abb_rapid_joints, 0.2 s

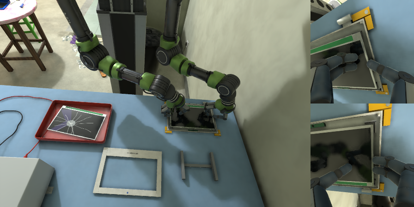R joints -55 11 86 25 -54 146, 351 254 13, 2 15 -99, -13 -98 -15, 42, tips 0 -30 129, 12 29 130, -12 29 129. L joints 38 -3 106 -9 -80 -159, 367 451 12, -14 -22 -96, 50 83 -26, 19, tips 0 18 128, 12 -18 130, -12 -17 131. Torso joints 661. Base. Camera 783 37 712, -58 14 -80, 11 99 9
T_ROB_R: MoveAbsJ [-55.4,10.9,85.5,24.9,-53.9,146.1], vmax, fine, tool0;
T_ROB_R: g_MoveTo 41.7;
T_ROB_R: Set_thumb [0.0,-30.2,129.3];
T_ROB_R: Set_index [11.5,28.7,130.1];
T_ROB_R: Set_middle [-11.5,28.6,129.5];
T_ROB_L: MoveAbsJ [38.1,-3.3,106.2,-8.7,-79.7,-159.5], vmax, fine, tool0;
T_ROB_L: g_MoveTo 18.6;
T_ROB_L: Set_thumb [0.0,18.1,128.1];
T_ROB_L: Set_index [11.5,-17.8,130.3];
T_ROB_L: Set_middle [-11.5,-17.5,130.5];
Set_torso [661.2];
Set_base [0.0,0.0,0.0];

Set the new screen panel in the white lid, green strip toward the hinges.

T_ROB_R: MoveAbsJ [-55.1,11.3,85.0,25.5,-53.5,145.4], vmax, fine, tool0;
T_ROB_R: g_MoveTo 26.7;
T_ROB_R: Set_thumb [0.0,-30.7,129.5];
T_ROB_R: Set_index [11.5,19.0,127.4];
T_ROB_R: Set_middle [-11.5,19.2,126.7];
T_ROB_L: MoveAbsJ [37.1,-3.7,105.9,-8.7,-79.6,-158.9], vmax, fine, tool0;
T_ROB_L: g_MoveTo 3.6;
T_ROB_L: Set_thumb [0.0,10.2,125.6];
T_ROB_L: Set_index [11.5,-18.2,130.5];
T_ROB_L: Set_middle [-11.5,-17.8,130.7];
Set_base [-0.1,0.1,0.0];
